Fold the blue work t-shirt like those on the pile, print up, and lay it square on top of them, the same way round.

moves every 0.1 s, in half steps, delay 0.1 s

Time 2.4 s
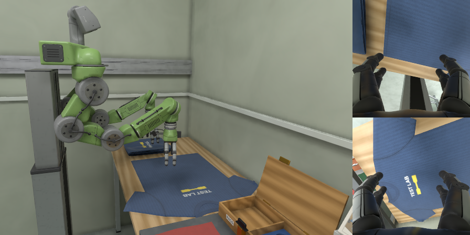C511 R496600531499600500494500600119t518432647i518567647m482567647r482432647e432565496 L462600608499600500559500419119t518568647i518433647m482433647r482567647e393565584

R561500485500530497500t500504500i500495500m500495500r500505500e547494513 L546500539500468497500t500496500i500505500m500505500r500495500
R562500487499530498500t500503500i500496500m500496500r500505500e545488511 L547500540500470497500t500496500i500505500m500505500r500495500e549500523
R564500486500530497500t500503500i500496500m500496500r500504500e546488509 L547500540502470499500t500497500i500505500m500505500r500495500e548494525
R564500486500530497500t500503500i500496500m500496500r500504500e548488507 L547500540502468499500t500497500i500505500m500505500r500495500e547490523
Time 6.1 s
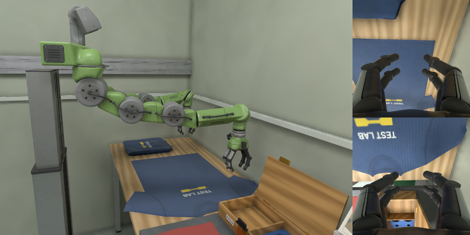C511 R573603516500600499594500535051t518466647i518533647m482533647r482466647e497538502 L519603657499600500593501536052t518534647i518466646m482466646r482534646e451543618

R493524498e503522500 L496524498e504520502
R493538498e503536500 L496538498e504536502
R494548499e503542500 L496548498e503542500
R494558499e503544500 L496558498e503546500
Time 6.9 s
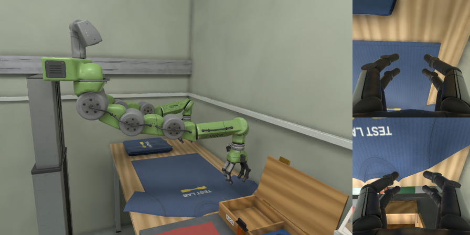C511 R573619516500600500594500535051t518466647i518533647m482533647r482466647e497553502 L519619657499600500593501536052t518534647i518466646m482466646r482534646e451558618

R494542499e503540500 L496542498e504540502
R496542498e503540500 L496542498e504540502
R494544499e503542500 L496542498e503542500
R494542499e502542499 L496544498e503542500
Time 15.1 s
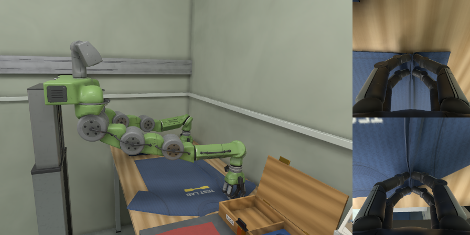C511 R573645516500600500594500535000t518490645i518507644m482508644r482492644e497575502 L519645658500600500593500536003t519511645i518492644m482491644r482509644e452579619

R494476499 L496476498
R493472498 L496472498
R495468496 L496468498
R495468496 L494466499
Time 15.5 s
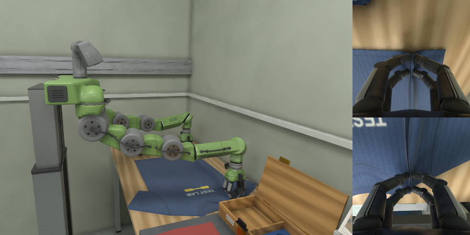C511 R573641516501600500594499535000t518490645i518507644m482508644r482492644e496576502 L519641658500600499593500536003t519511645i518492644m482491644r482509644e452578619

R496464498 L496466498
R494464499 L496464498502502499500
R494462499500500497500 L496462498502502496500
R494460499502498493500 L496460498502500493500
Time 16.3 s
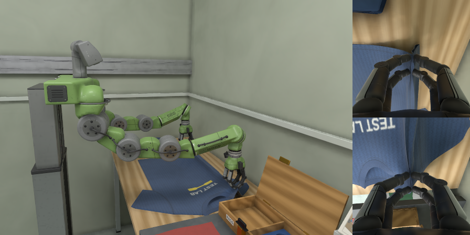C511 R573625516507600503593492536000t518491645i518507644m482508644r482492644e493576501 L520625658507600502593492535003t519511645i518492644m482491644r482509644e449578618

R500448500504500492500 L500448500503500490500
R502444499503500490500 L501444502503500490500
R503440500503500490500 L501440502503500490500
R500440500503500490500 L500438500503500490500
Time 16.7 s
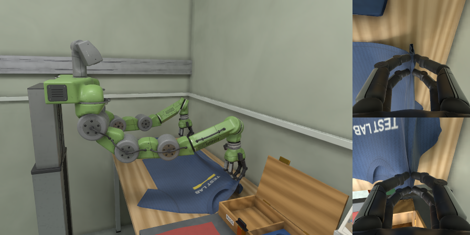C511 R574614517514599505592485535000t518491645i518507644m482508644r482492644e492575500 L520614659514599505592485535003t519511645i518492644m482491644r482509644e448577618

R503434500505500489500r500530481 L502436499503500490500
R503434500505500489500 L503434500503500490500
R503430500503500490500e504486499 L504430502503500490500e501462502
R503434500504500492500m500469481 L503434500503500490500
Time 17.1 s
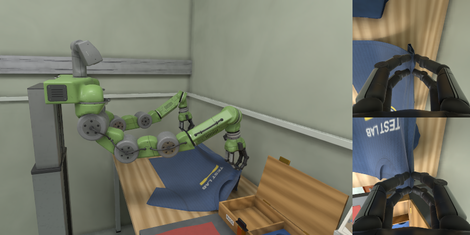C511 R575601517522597508591477535000t518491645i518507644m482508644r482492644e492572500 L522601659521597507591478534003t519511645i518492644m482491644r482509644e448573618

R500456500 L500456500
hold
hold
hold
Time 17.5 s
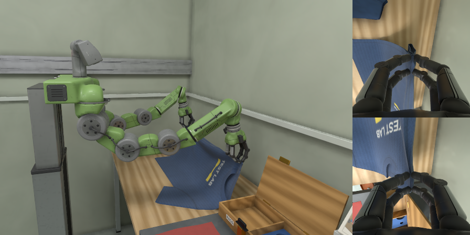C511 R576594517524597509590474535000t518491645i518507644m482508645r482492644e493569500 L522594659524597508590474534003t518511645i518492644m482491644r482509644e448568618

hold
hold
R494496499
R494496499499500498500
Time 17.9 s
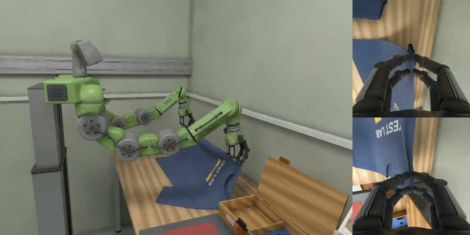C511 R576594517524597509590474535000t518491645i518507644m482508645r482492644e493569500 L522594659524597508590474534003t518511645i518492644m482491644r482509644e448568618

R494496499
hold
hold
hold
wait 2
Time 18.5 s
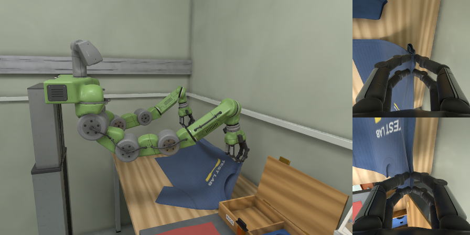C511 R576594517525597509590474535000t518491645i518507644m482508645r482492644e492569500 L522594659524597508590474534003t518511645i518492644m482491644r482509644e448568618

R500474500502500496500 L502474499502500496500
R506450501504500492500 L506450501503500490500
R508436501505500489500 L507434502503500488500
R507438502503500488500 L505436504505500489500
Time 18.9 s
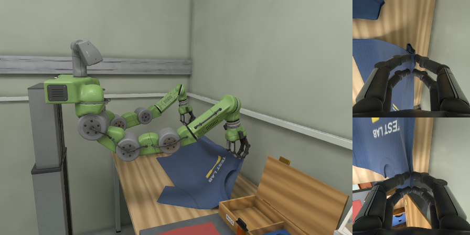C511 R577588518528595511589470534000t518491645i518507644m482508645r482492644e493567500 L524588659528596509589470534003t518511645i518492644m482491644r482509644e448566619

R507438502503500488500 L508436504505500489500
R507438502505500489500 L510440503505500489500m500529483
R508438501505500489500 L508438504503500488500
R507438502505500489500 L507438502503500488500
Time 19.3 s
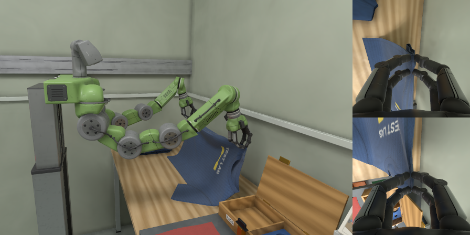C511 R579575519535593513586462533000t518491645i518507644m482508645r482492644e494562500 L526575661535593512587463533003t518511645i518493643m482492644r482509645e449561619

R507438502503500488500 L507438502503500488500
R507438502503500488500 L507438502505500489500i500528483
R507438502505500489500 L507438502505500489500
R507438502505500489500 L507438502505500489500
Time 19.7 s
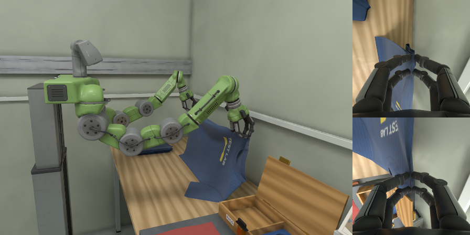C511 R582563520542589516583455532000t518491645i518507644m482508645r482492644e495556500 L528563661542590515584455532003t518512645i518493643m482492644r482510645e449555620

R508438501503500490500 L507438502503500488500
R508438501503500488500 L507438502503500488500
R507438502503500488500r500530481 L507438502503500488500
R507440502505500489500i500470481 L507438502505500489500r500469481
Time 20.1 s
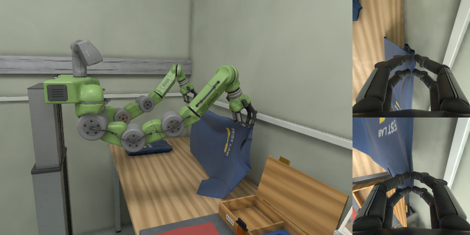C511 R584550520549585518580448531000t518491645i518507644m482508645r482492644e496548500 L531550662549586517580448530003t518512645i518493643m482492644r482510645e450548621

R507438502505500489500 L508438504505500489500
R507438502503500488500m500469480 L507438502503500488500
R507438502503500488500 L505438504503500488500
R507438502503500488500 L507440502503500488500
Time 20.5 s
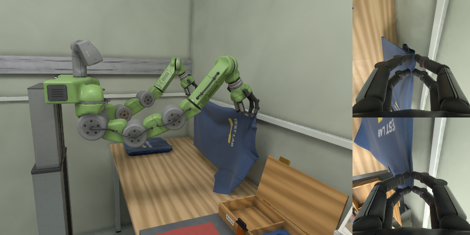C511 R587538521555581520575441530000t518491645i518508644m482508645r482492644e497541500 L533538663555581519576442529003t518512646i518493643m482492644r482510645e451541622

R506438501505500489500 L507440502506500488500
R506440501505500489500 L507438502506500488500
R508438501503500488500 L507438502503500488500
R507438502503500488500e483444497 L507438502503500488500t500476487
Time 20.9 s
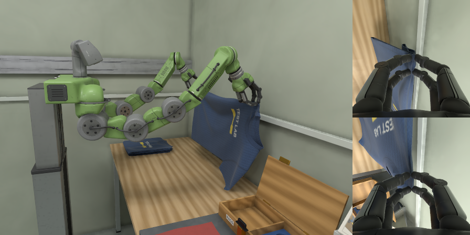C511 R589525522561576522571435528000t518491645i518508645m482508645r482493644e497533499 L536525664561576522571435527002t518512646i518494643m482493644r482510645e451533622

R507438502503500488500 L507438502503500488500i500527484
R504442502505500489500 L505442504505500489500
R501462502504500492500 L501462502m500528483r500468480
R499484498 L499486498502500496500
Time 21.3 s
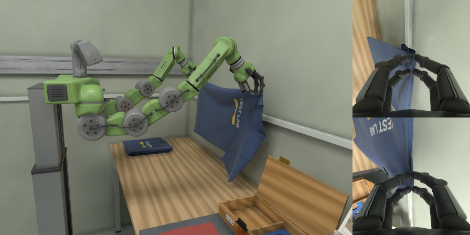C511 R591513523566571524566430526000t518491645i518508645m482508645r482493644e494522499 L538513665566571523567430525002t518512646i518494642m482493643r482510645e450524622

hold
hold
hold
hold
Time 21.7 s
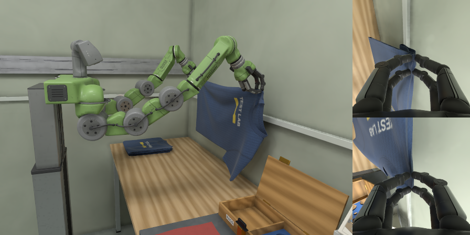C511 R592513523566571525566429526000t518491645i518508645m482508645r482493644e494521499 L538513665567571524566429525002t518512646i518494642m482493643r482510645e450524622

R493498498
R493498498 L493498500
hold
hold
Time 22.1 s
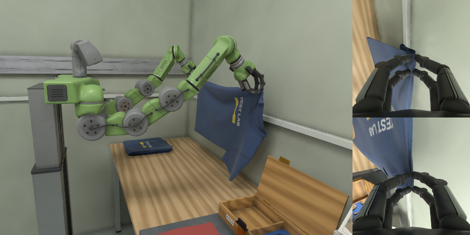C511 R591512523567570525566429526000t518491645i518508645m482508645r482493644e494522499 L538513665567570524566429525002t518512646i518494642m482493643r482510645e450524622

hold
hold
hold
hold
hold
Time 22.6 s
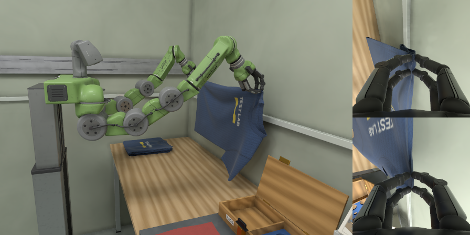C511 R592512523567570525566429526000t518491645i518508645m482508645r482493644e494522499 L538513665567571524566429525002t518512646i518494642m482493643r482510645e450524622

hold
hold
L496498498
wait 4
Re501500502 L496500498e499496498
R494500499 Le500498497
Re504502502 Le503500500
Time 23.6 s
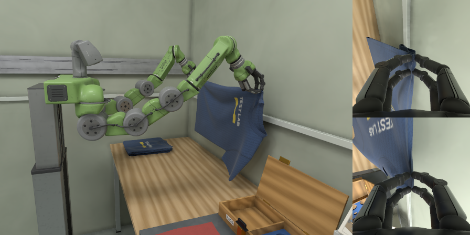C511 R592512523567570525566429526000t518491645i518508645m482508645r482493644e494522499 L538513665567570524566429525002t518512646i518494642m482493643r482510645e450524622

R496500498e507504502 Le507502502
Re507504502 Le507504502
hold
Re502500503 Le503500500
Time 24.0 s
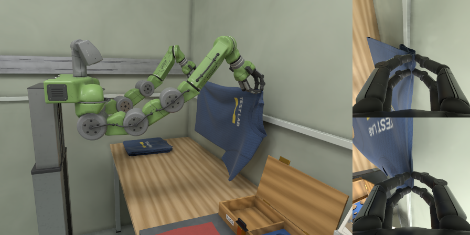C511 R591513523567570525565429526000t518491645i518508645m482508645r482493644e495523499 L538513665567571524566429525002t518512646i518494642m482493643r482510645e451524622

hold
hold
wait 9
L496500498
hold
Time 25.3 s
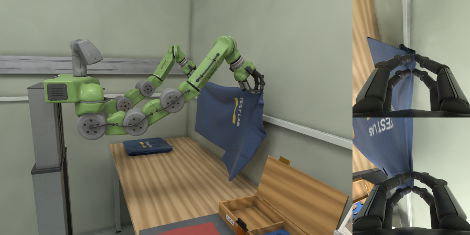C511 R591513523567570525566429526000t518491645i518508645m482508645r482493644e495523499 L538513665567571524566429525002t518512646i518494642m482493643r482510645e451525622

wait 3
R496496498 L496496498
R496486498e501486502 L496486498e502486499
R494470499e501470502 L496470498e502470499
R494454499e498454501 L494454499e500454500
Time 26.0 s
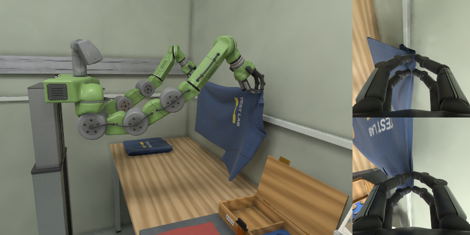C511 R592512523566571525566429526000t518491645i518508645m482508645r482493644e495522499 L538512665567571523566429525002t518512646i518494642m482493643r482510645e451524622

R493444498e498440501 L494444499e500442500
R493444498e500442500 L494444499e502444499
R496450498e501448502 L496450498e502450499
R497454500e501452502 L496454498e503454500
